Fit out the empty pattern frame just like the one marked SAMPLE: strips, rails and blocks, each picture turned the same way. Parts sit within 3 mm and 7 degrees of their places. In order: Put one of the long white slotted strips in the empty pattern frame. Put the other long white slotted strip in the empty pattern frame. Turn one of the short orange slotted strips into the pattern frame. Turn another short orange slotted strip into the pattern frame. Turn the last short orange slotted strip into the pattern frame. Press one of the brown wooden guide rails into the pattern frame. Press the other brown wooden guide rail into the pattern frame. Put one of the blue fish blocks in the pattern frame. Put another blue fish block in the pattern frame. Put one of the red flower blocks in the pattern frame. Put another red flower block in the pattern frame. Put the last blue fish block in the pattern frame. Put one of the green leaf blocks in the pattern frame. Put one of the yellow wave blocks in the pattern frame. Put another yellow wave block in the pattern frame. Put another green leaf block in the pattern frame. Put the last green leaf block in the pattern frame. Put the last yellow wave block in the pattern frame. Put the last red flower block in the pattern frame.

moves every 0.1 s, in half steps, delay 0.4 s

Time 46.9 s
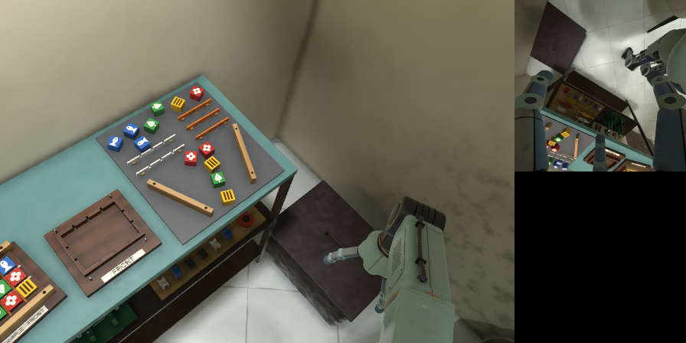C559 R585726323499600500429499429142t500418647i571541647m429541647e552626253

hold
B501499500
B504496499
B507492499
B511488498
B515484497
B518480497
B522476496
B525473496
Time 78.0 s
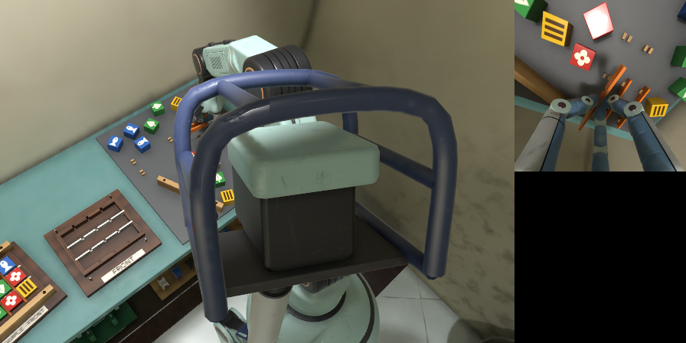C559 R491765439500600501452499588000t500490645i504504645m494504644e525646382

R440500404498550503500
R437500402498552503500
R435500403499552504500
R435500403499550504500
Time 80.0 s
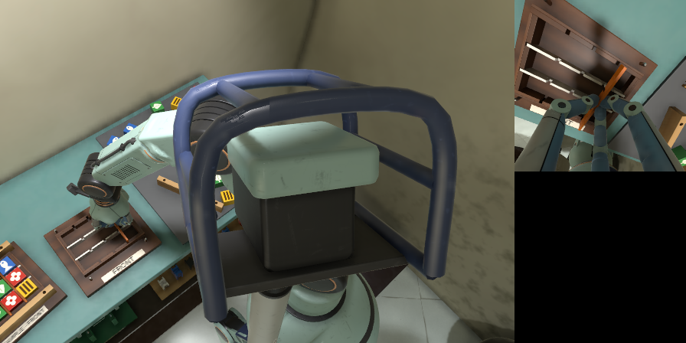C559 R441770366496600504574500567000t500490645i504504645m494504644e501644350

hold
R502504501502500501500
hold
R498502496
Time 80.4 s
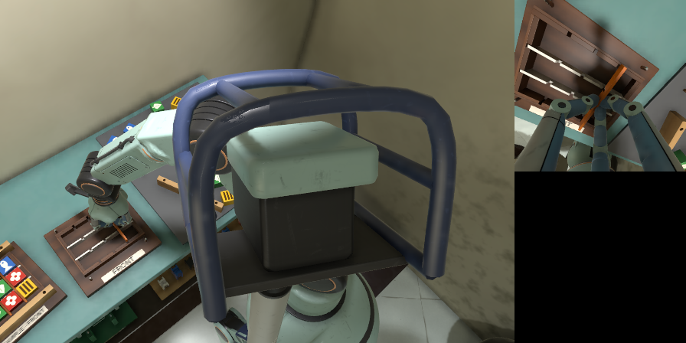C559 R440771366496600503573501569000t500490645i504504645m494504644e500645351

hold
R502502497
R504504498497500498500
R502504501494500495500
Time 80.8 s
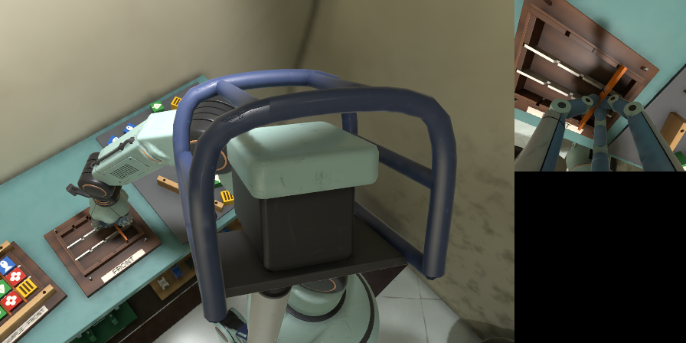C559 R440772366495600503573501569000t500490645i504504645m494504644e500646351

R500504503495500494500
R500504503
R500502500497500498500
R497502498
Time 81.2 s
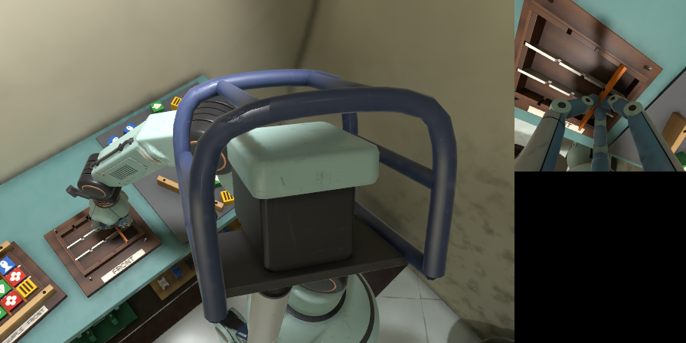C559 R441773366498600501573501569000t500490645i504504645m494504644e500646351

R497504498498500499500
R500506500
hold
R500502500
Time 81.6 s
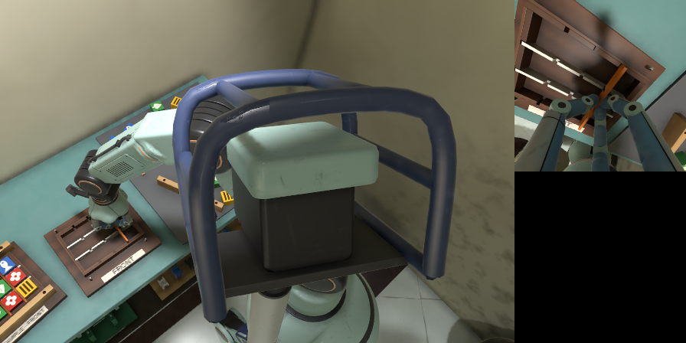C559 R441773366499600499573501569000t500490645i504504645m494504644e499647352

R500502500
hold
hold
Rt500518489i479487482m521488484
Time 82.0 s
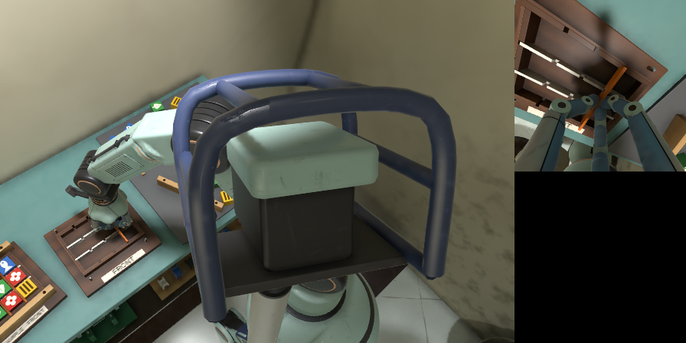C559 R441774366500600499573501569000t500490645i504504645m494504644e498648352

R500502500t500507497i491494495m509495495
Rt500499500i501500500m499500500
R500500500t500497500i502501500m498501500
R500496500t500496499i504502499m496502499
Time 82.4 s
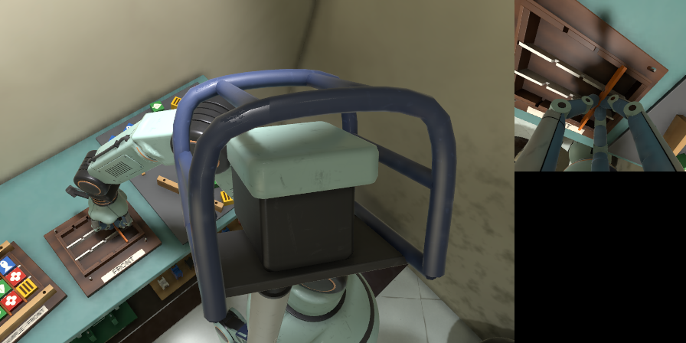C559 R441774366500600499573501569000t500490645i504504645m494504644e498648352

R500494500t500492500i510505500m493504501
R500494500t500492500i510504500m493504501
R502492501t500497501i508503501m494503502
R502476507500498500500
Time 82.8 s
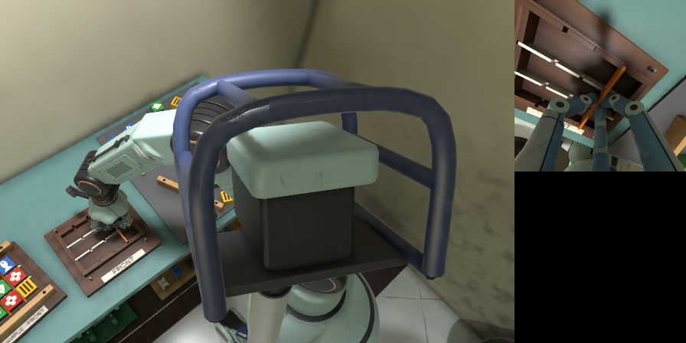C559 R441774366500600499573501569008t500485645i507506646m491506644e498648352

R509464517500492500500
R525468549500478500500
R541478581500464500500
R552488600500454500500
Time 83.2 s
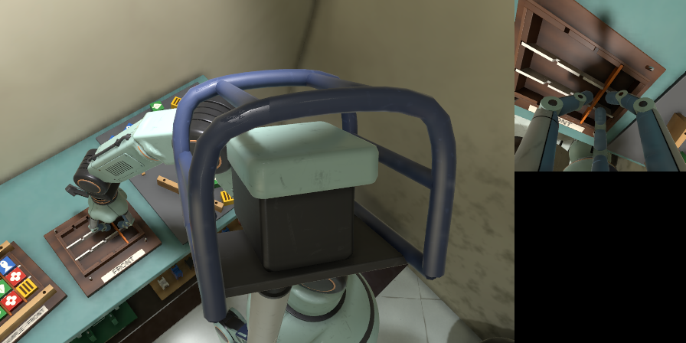C559 R441771366500600499572501569022t500480646i516509646m484509646e500647352

R556496605501452498500
R558500609501450498500
R555500610501448498500
R555500610503450500500
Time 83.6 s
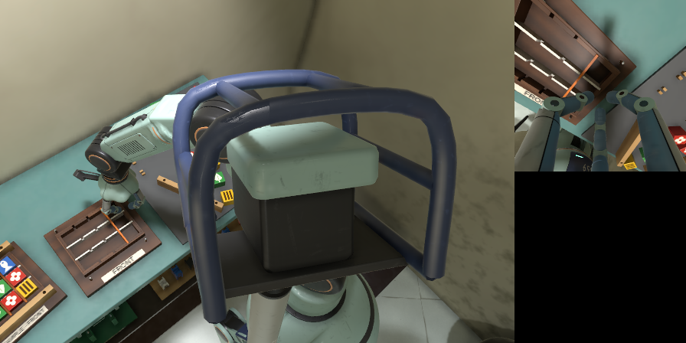C559 R449766381499600498553502584022t500481646i517510646m484509646e506643358

R558502609503450500500
R556500605503450500500
R555500607501450498500
R556500608501450498500
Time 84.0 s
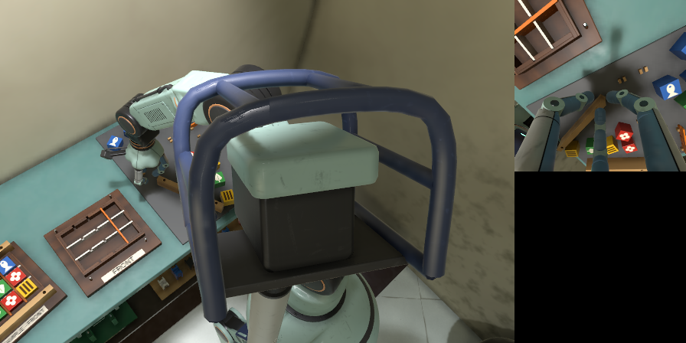C559 R463766408500600498514502599022t500481646i517510646m484509646e512644368

R557502606503450500500
R556500605503450500500
R554500604503450500500
R552506600503452500500
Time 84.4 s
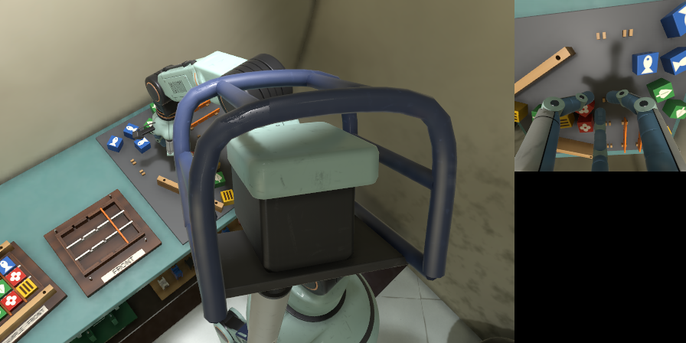C559 R476766431500600499476501597022t500481646i517510646m484509646e517648378

R548514589503458500500
R533526563503472500500
R517534533500484500500
R506524512
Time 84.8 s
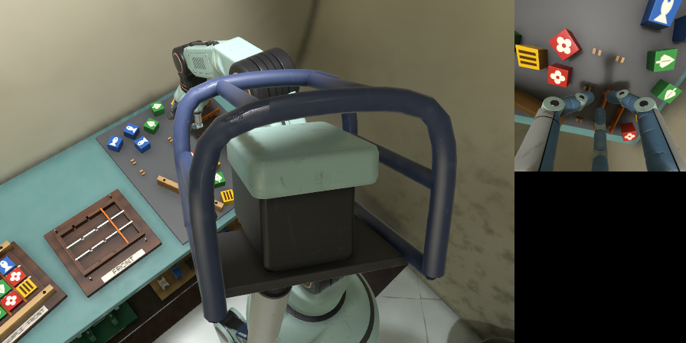C559 R488767453500600499443500582022t500481646i517510646m484509646e522654389

R500508503
hold
hold
R498512499
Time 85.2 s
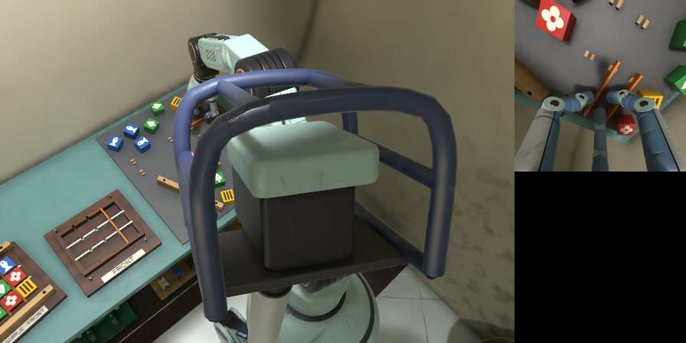C559 R492772460500600499434500575022t500481646i517510646m484509647e523661396

R497522498
R498526499
R500526500
R501520498
R500512500
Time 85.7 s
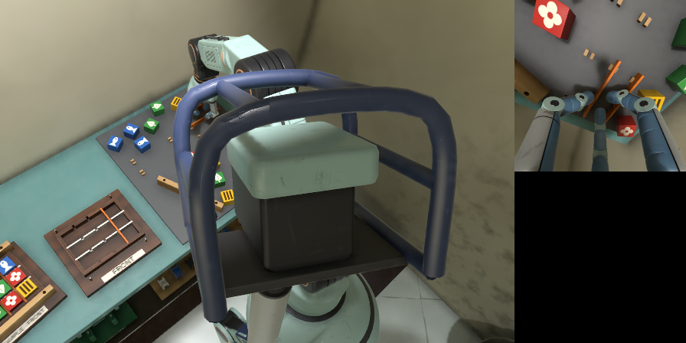C559 R492775460500600499435500576022t500481646i517510646m484509647e522662396

R500506500
hold
hold
Rt500505500i496498500m504498500
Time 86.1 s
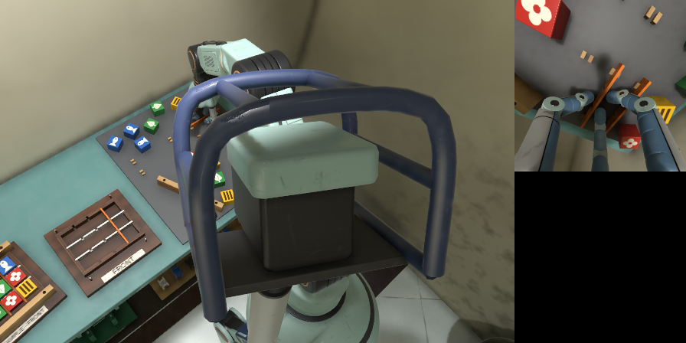C559 R492779460500600499435500576022t500481646i517510646m484509647e522664397

hold
Rt500505500i496498500m504498500
Rt500505500i496498500m504497500
Rt500505500i496498500m504497500
Rt500505500i496497500m505497500
